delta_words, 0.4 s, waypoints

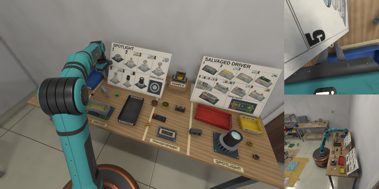R -264 641 810, 10 99 -3, -31 0 -95, 25. Base. Camera 674, 2 73 69, 100 -2 0

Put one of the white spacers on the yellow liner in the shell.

R right 1 down 16 B500500500
